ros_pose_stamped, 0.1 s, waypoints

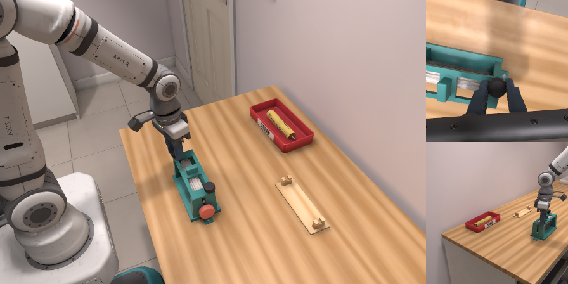R 401 77 104, 1 0 -100, -25 97 0, 26. Base. Camera 258 -594 750, 26 69 -68, 91 -41 -7
pose: {position: {x: 0.4009, y: 0.0768, z: 0.1043}, orientation: {x: -0.126, y: 0.992, z: -0.001, w: 0.004}}
gripper: {position: 0.0256}
base: {forward: 0.0000, left: 0.0000, turn_left: 0.000}

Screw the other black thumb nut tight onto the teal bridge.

pose: {position: {x: 0.4012, y: 0.0768, z: 0.1048}, orientation: {x: 0.250, y: 0.968, z: 0.003, w: 0.002}}
gripper: {position: 0.0004}
base: {forward: 0.0001, left: 0.0000, turn_left: 0.000}
